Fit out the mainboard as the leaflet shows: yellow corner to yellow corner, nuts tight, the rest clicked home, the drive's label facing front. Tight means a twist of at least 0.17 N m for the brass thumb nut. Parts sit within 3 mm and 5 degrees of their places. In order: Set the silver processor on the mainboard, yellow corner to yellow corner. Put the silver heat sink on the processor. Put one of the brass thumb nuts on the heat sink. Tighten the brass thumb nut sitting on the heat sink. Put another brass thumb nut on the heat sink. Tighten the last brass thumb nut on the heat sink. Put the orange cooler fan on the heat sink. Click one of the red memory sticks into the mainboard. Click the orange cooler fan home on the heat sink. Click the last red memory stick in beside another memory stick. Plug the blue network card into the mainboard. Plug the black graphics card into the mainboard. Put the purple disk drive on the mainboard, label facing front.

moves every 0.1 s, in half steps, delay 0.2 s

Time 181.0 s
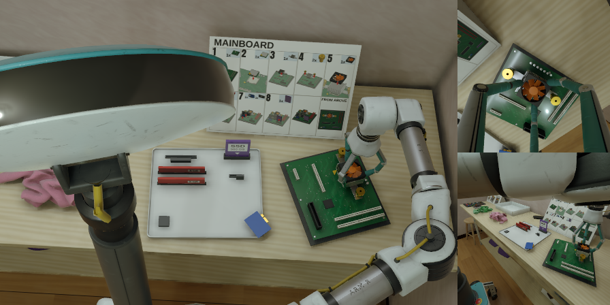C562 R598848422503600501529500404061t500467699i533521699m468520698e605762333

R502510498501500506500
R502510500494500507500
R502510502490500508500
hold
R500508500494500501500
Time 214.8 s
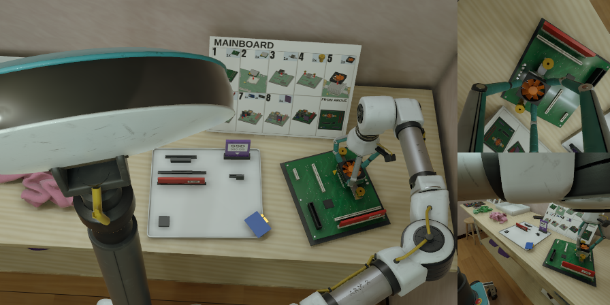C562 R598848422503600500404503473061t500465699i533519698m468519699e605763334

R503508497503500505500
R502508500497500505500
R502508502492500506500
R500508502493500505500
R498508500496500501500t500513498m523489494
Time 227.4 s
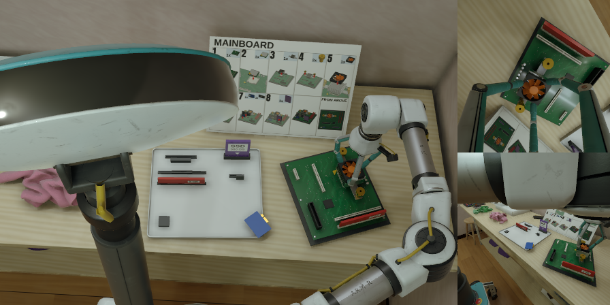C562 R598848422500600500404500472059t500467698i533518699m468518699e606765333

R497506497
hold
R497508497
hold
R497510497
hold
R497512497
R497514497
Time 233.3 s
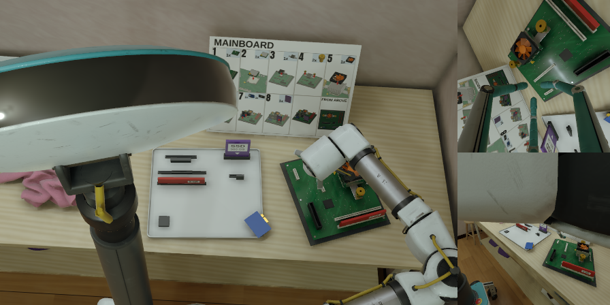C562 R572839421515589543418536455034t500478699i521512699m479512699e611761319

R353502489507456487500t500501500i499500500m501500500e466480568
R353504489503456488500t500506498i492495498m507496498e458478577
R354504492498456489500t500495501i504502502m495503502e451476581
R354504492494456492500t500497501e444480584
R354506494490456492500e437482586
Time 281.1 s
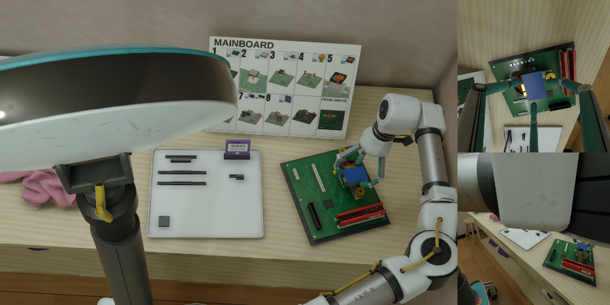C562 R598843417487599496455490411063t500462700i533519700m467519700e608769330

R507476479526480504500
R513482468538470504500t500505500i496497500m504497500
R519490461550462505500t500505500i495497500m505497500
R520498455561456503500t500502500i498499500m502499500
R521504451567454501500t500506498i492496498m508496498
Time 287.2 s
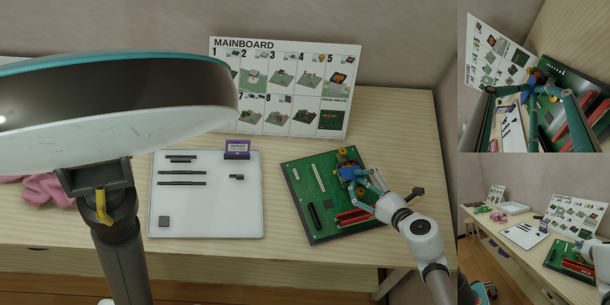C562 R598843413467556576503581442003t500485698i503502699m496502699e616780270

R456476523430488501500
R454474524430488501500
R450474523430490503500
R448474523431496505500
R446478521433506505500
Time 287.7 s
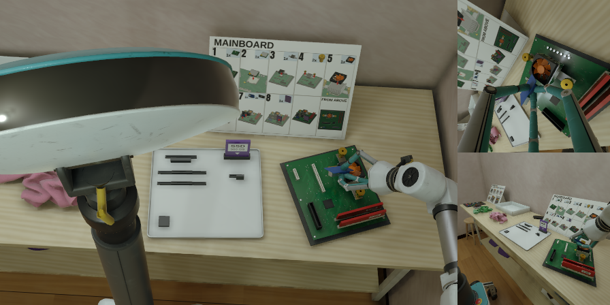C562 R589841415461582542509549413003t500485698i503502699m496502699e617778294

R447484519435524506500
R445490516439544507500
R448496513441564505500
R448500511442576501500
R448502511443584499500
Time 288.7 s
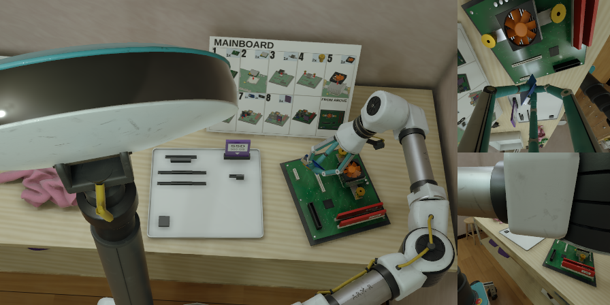C562 R569839419457590494447469421003t500485698i503502699m496502699e606773334

R464524506462560494500
R472530504473544494500
R483530502482528496500
R489526502490516498500
R494518499
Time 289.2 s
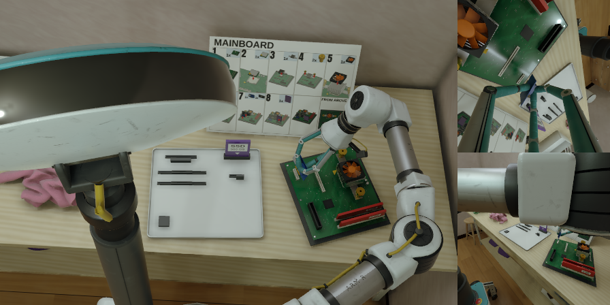C562 R561843420457589487417455467003t500485698i503502699m496502699e602773340

hold
hold
hold
hold
R497498497503502495500
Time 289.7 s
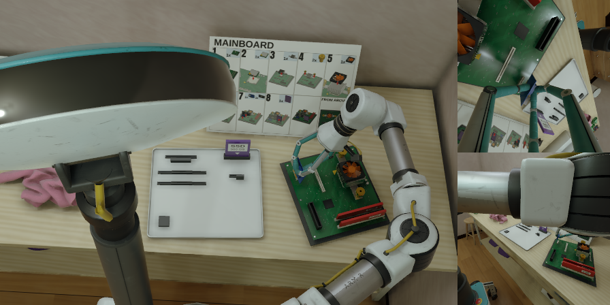C562 R560847421457589486415454475003t500484698i503502699m496502699e602774341

R492498498507502487500
R488498497511502478500
R486498497515502471500
R486498497513504470500
R489498495512504474500
hold
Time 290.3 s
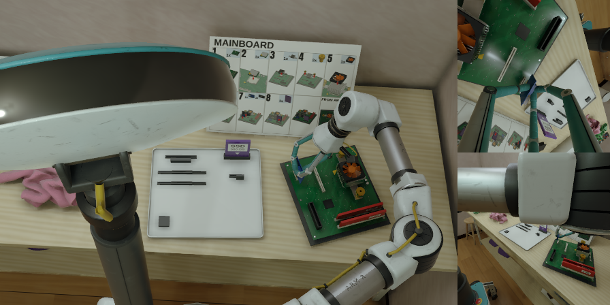C562 R560848421463592490411462474003t500484698i503502699m496502699e603772339

hold
hold
hold
R496498499
hold
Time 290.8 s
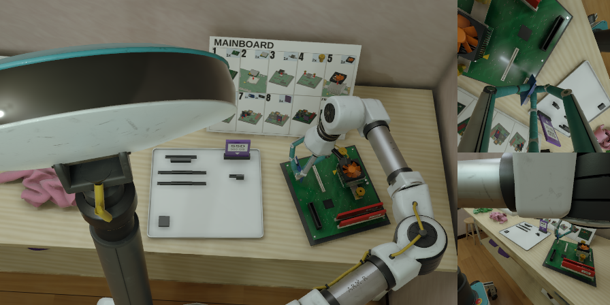C562 R559848421476597497407476474003t500485698i503502699m496502699e603769338

hold
R496500499498498498500
hold
R496500499497496495500
R498500500
R498502500
R498504500
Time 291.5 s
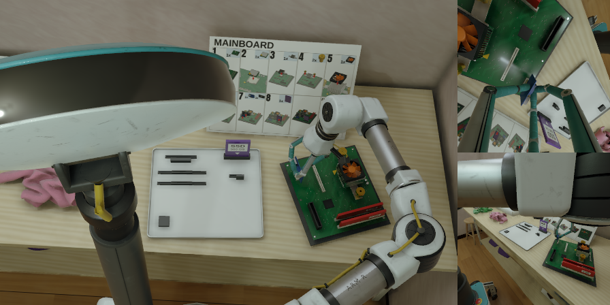C562 R559849421477597495407477473003t500485698i503502699m496502699e603769339

R498504500
R496504499
R496504499
hold
R498504498
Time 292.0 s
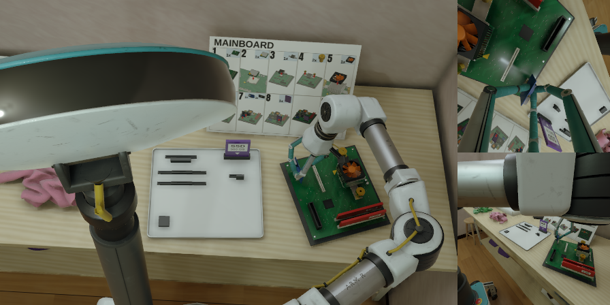C562 R559850421478597495407477473003t500485698i503502699m496502699e602769340

R498504498
R498504498
R498502498
R498504498
hold
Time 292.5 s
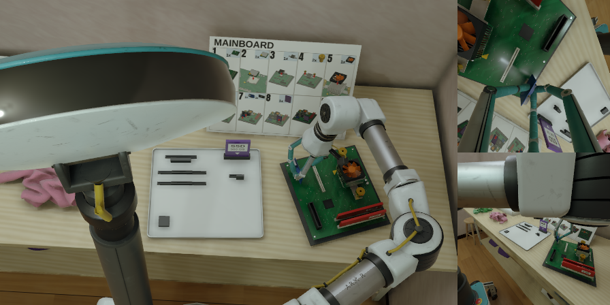C562 R559851421478597495407477473003t500485698i503502699m496502699e602770340

R498506498
R498508498
R497508497
R497510497
hold
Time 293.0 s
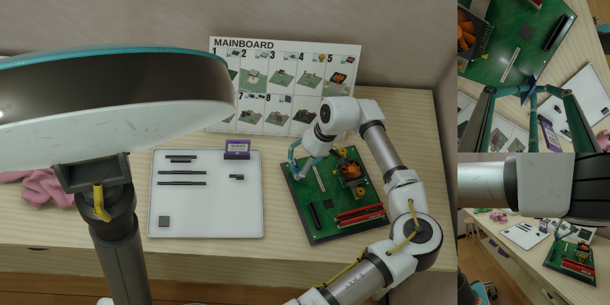C562 R559852421478597495407477473003t500485698i502502699m495502699e602770340

hold
R498498498
hold
hold
R497498497
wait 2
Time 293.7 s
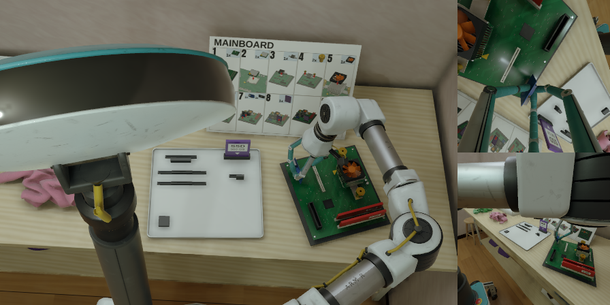C562 R559852421478597495407477473003t500485698i502502699m495502699e602770340

Rt500519494i477486487m523487488
Rt500510497i490494494m511494494
Rt500500501i507503499m495503499
Rt500495502i514507501m488507501
hold
R497498497t500496501i510505502m491505502
Rt500499500i503502500
Rm499500500
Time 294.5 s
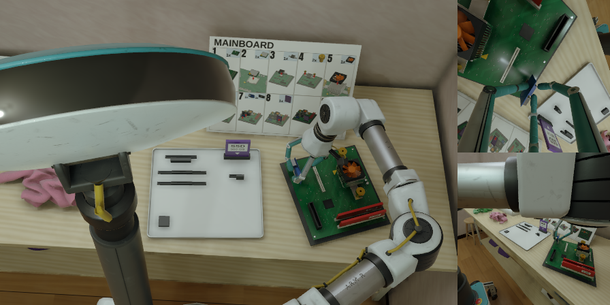C562 R559852421478597495407477473024t500480700i515509700m485509699e602770340

R498494498
R497488497
R497476497505500497500
R497462497510500492500
R495448495520502486500
R492438490529504480500
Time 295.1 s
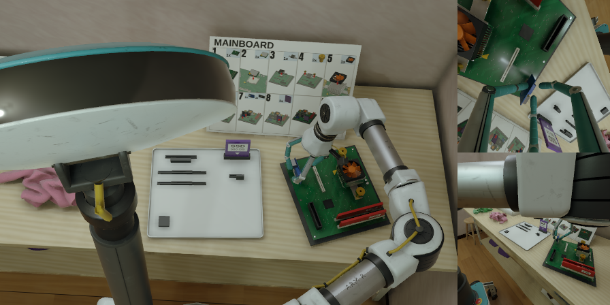C562 R559850421479598496406478472027t500480700i517510699m483510700e602770340

R492430488541504472500
R490426488551504466500
R489426487555504465500
R489430487553504465500
R490438490548504470500
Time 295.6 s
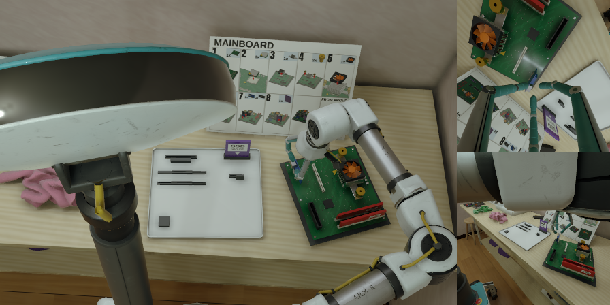C562 R560840421493598516404498472027t500480700i517510699m483510700e607763331

R492452492538504476500
R493466494526502483500e504488480
Re503492488
hold
hold
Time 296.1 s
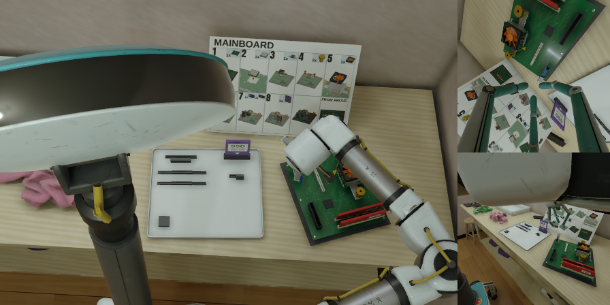C562 R559828421512588546406525478027t500480700i517510699m483510700e610759322

hold
hold
B503506500
B509517500
B516531500
B522542499
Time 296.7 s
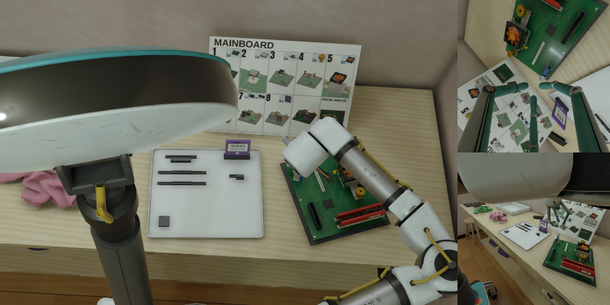C562 R559827422513587548406526478027t500480700i517510699m483510700e609758323

B526550499
B527553500
B527552500
B525547500
B521539499
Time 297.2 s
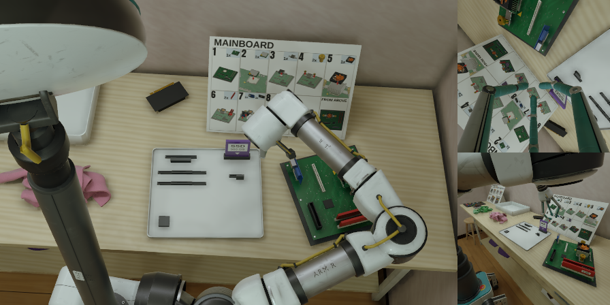C562 R535827439514587548406527478027t500480700i517510699m483510700e588757339

B516529500
B509517500
hold
hold
hold
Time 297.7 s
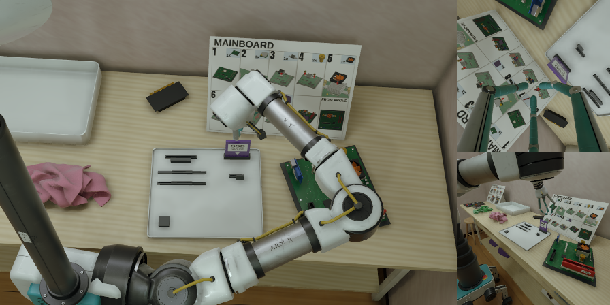C562 R521827451514587547406527479027t500480700i517510699m483510700e572758350

hold
hold
hold
hold
hold
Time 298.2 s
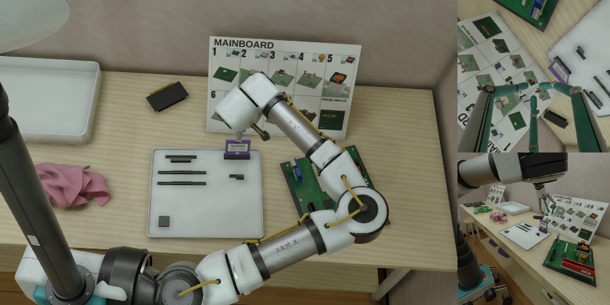C562 R523827450514587548406526479027t500480700i517510699m483510700e572758350

hold
hold
R491496504501494496500t500496500i504502500m496503500
R482494508504486493500t500490500i509505500m491505500
R467490519505474487500t500485500i513507500m487508500
R455488527506464483500t500484500i515508500m485509500
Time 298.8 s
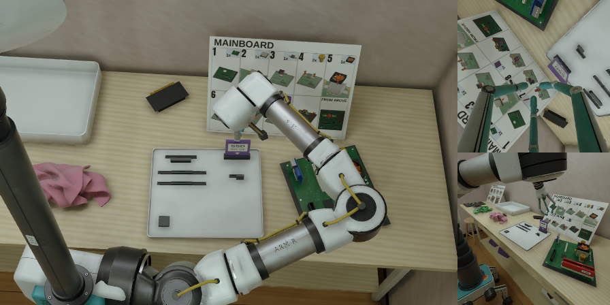C562 R522827450514587548407528477032t500477700i519511699m481511700e572758351

R443486536507454477500t500483500i515509500m485509500
R433488544508448471500t500483500i515509500m485509500
R426494549509442467500t500483500i515509500m485509500e473484549
R420502554508438465500t500485500i514508500m486508500e467484556
R418512557506434462500e462486561
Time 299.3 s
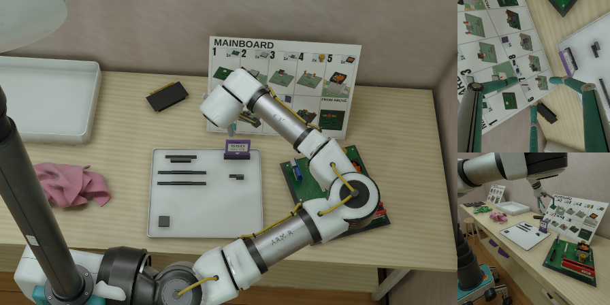C562 R512825457512583555421542455085t500450700i542524700m458525700e569756357

R415518559504432462500i505503500
R413524561502432462500
R412526562498432461500
R412530562495432460500
R412532564490432461500e434500577
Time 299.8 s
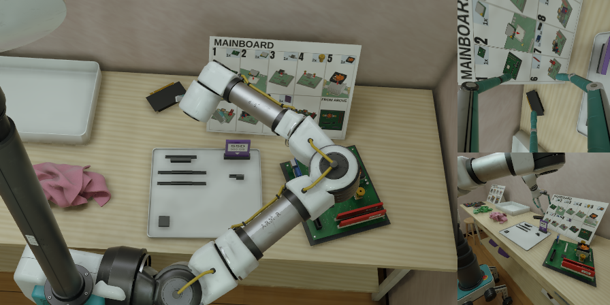C562 R496828470506579562462559429111t500438700i554531700m447531700e561753370

R414536563484432462500e429500579
R419540562477434464500
R421546560468436468500
R427552560461440473500
R435558551460446479500
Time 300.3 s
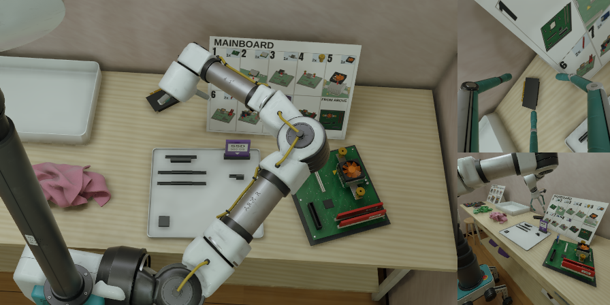C562 R480835481500583556509555417111t500438700i554531700m447531700e546752386

R445560543463452484500
R461562530474464490500
R473558521483476494500
R486548509
R491536504496494499500
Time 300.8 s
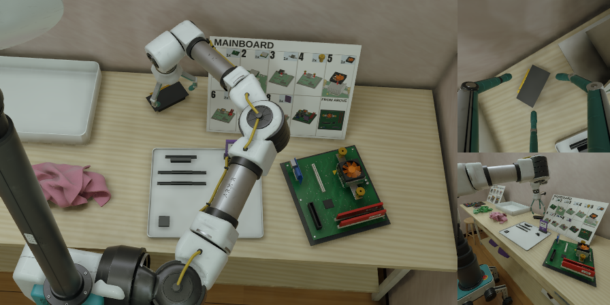C562 R468849490498595530547528416111t500438700i554531700m447531700e528761401

hold
R496510499
hold
hold
R498498498
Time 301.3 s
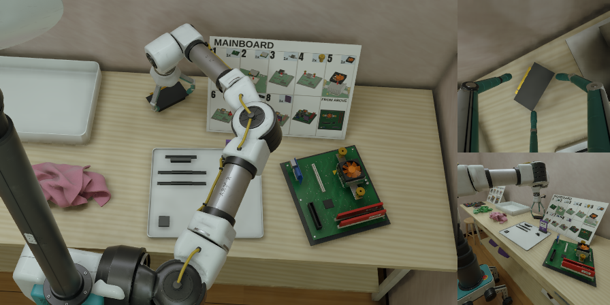C562 R466855491497596527551525418111t500438700i554531700m447531700e524766404

hold
R498500498496500499500
R498504500488498497500
R500512502477498495500
R499520506466498495500
R497526505462498494500
R497528503466498495500
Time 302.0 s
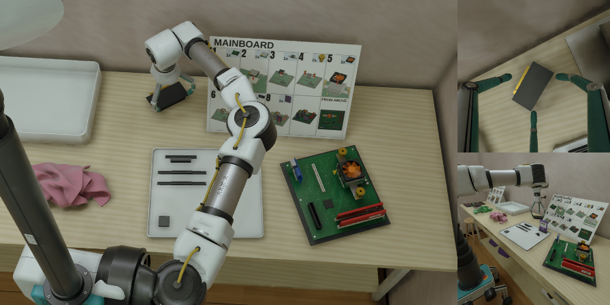C562 R467856491498598520552518416111t500438700i554531700m447531700e521768405

R496526499476498497500
R498520498486498499500
R498514498
hold
hold
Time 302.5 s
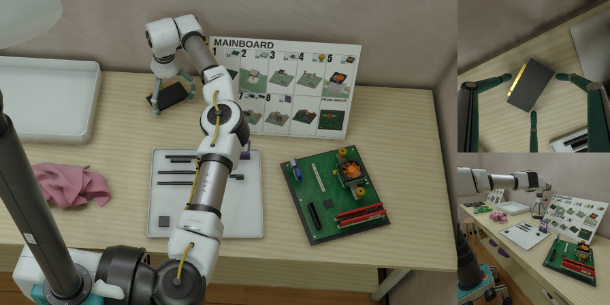C562 R467862491500600501553500415111t500438700i554531700m447531700e507775411

R498500498
Rt500504500i496497500m504498500
Rt500510500i491495500m509495500
Rt500510500i490494500m510494500
Rt500511500i490494500m510494500
Rt500499500i490494500m510494500
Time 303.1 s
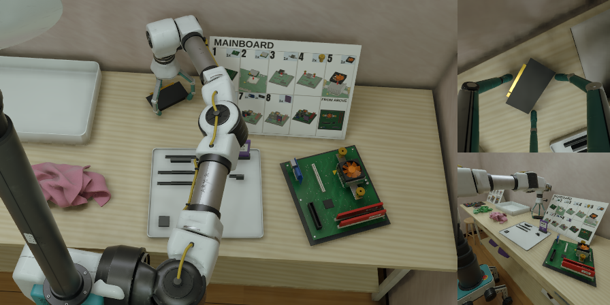C562 R467863491500600500553500415102t500443700i550529700m450529700e506776411

Ri490494500m510494500
Rt500502499i498498499m502498499
Rt500510499i496497499m504497499
Rt500515498i491494498m509494498
Rt500514499i489492498
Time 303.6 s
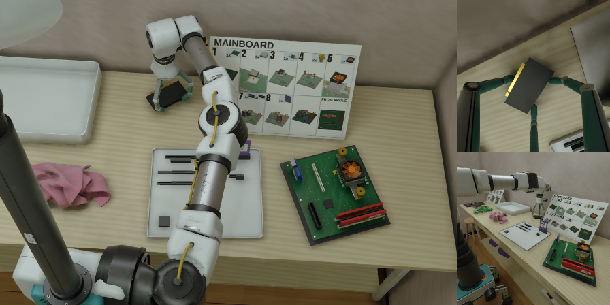C562 R467863491501600500553500415083t500444700i538523700m463523700e506776411

Rt500516499i488490498m512490498
hold
hold
hold
R497490495
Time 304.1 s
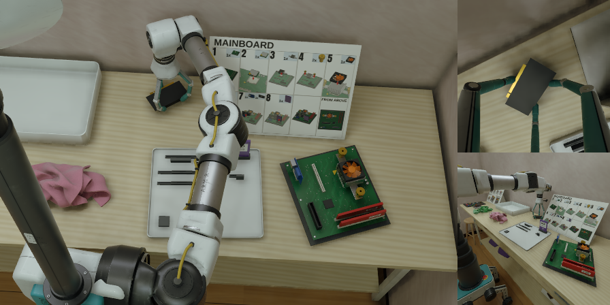C562 R467863491501600500553500415073t500449699i531523699m469523699e506776411

R497480493502500498500
R496464489508500500500
R496450483514500501500
R496430470524500503500
R493416456532500505500
R492402445542500505500
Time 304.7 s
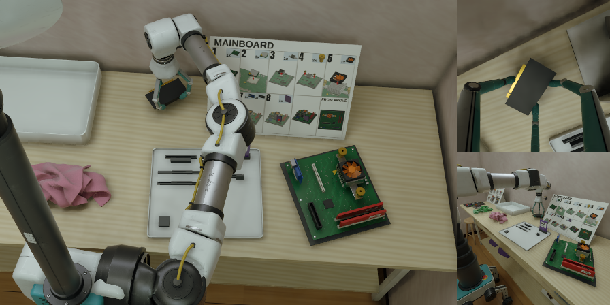C562 R467859490501600504553503416073t500449699i531523699m469523699e510773410

R490396434548500507500e612412431
R488400434550500507500
R488410436547498508500
R487428448538498506500
R490446461528500504500
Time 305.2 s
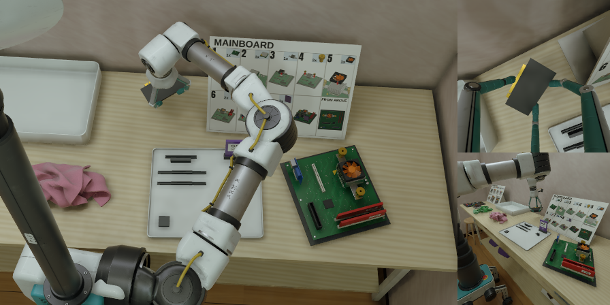C562 R465839481497594535553531421073t500449699i531523699m469523699e531756398

R493466476516500502500
hold
hold
hold
hold
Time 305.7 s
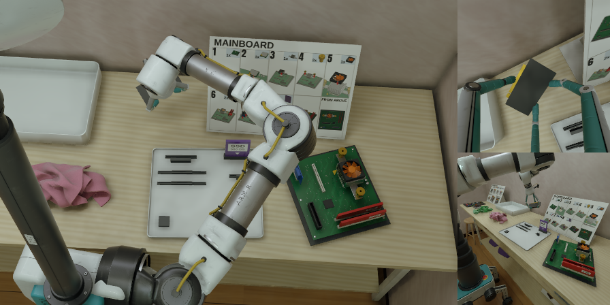C562 R464830476495587550552545427073t500449699i531523699m469523699e539749391

hold
B496493500
B490481500
B484468500
B479457500
B474449500
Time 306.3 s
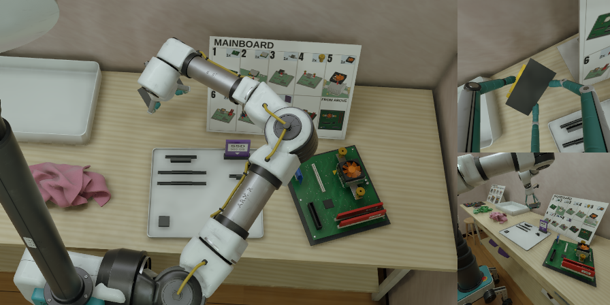C562 R465831474495587549552544427073t500449699i531523699m469523699e542749388

B472447500
B473449499
B476454499
R489498502500500500500 B481463500
B486475500
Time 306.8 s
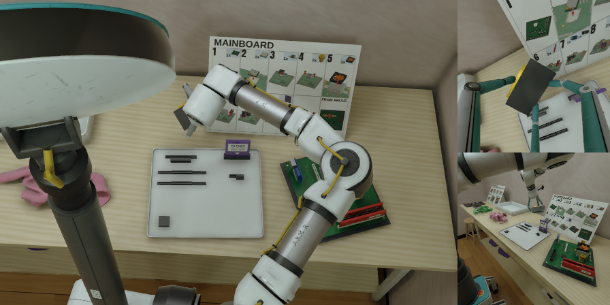C562 R491830456495587550552545427073t500449699i531523699m469523699e566749370

B493488500
hold
hold
hold
hold
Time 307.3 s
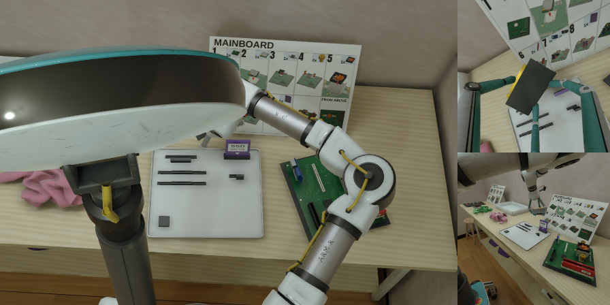C562 R500830448495587550552545427073t500449699i531523699m469523699e575749363

hold
hold
hold
hold
hold
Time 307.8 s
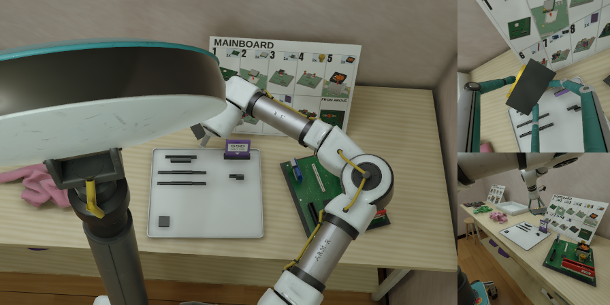C562 R501830448495587550552545427073t500449699i531523699m469523699e576749362

R497490497
R498482498
R501470496
R505460495
R518456492500502500500
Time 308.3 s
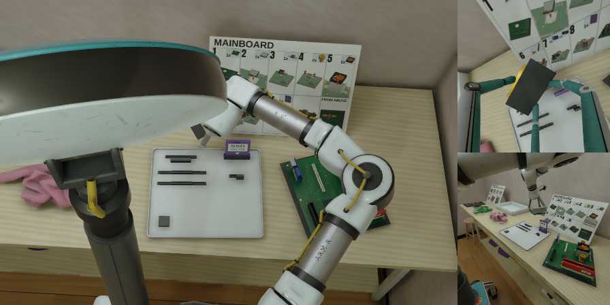C562 R501830448495587550552545427073t500449699i531523699m469523699e576749362

R534456487498504498500
R560464478498506498500
R584470471499508496500
R606480464499510496500e563500438
R618490458497510493500e569504429
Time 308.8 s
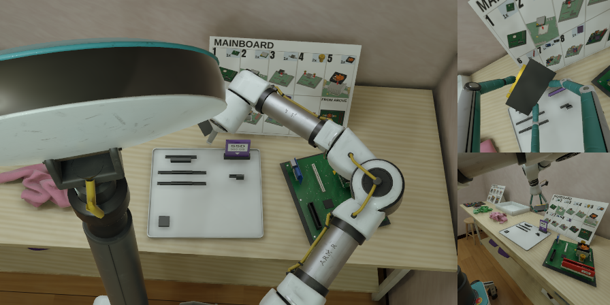C562 R507822446496587549551544426073t500449699i531523699m469523699e579746358

R624500456497512493500e568506425
R626504456498512491500
R629510455500514492500
R629512455500514492500
R629516455498514491500
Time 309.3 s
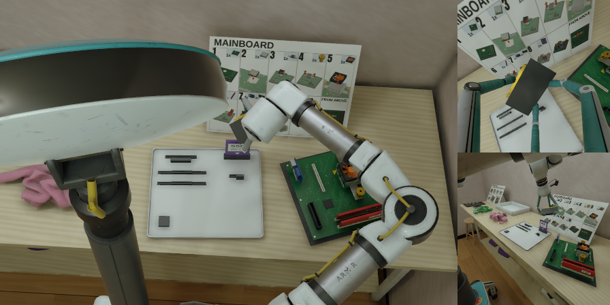C562 R532821438504587548547541422073t500449699i531523699m469523699e593746344

R628516457495512493500
R628518457491512494500e548528421
R628518459489512495500e541528427
R630518459484512498500e536526430
R629520461479512503500
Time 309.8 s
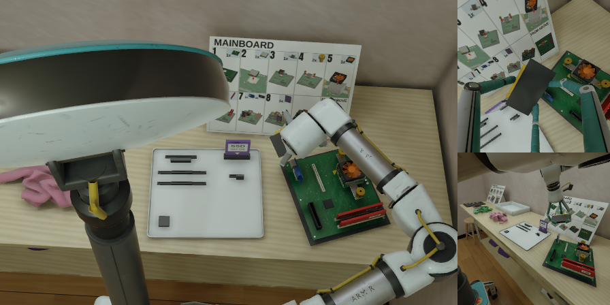C562 R559825430512588546541537417073t500449699i531523699m469523699e605752328

R629524463469510510500
R629530465462510516500
R621534470455510519500
R610536473454508521500
R589538479461506520500
